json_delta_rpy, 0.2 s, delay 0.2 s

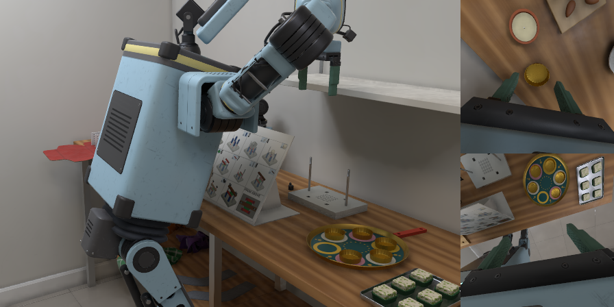R 290 -320 442, 0 0 -100, 0 -100 0, 110. L 566 375 63, -1 0 -100, -75 66 0, 70. Base. Camera -543 -1331 603, 48 84 -25, 87 -49 2

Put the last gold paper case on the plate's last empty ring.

{"left": {"position": {"x": -0.7, "y": -0.5, "z": -0.1}}}
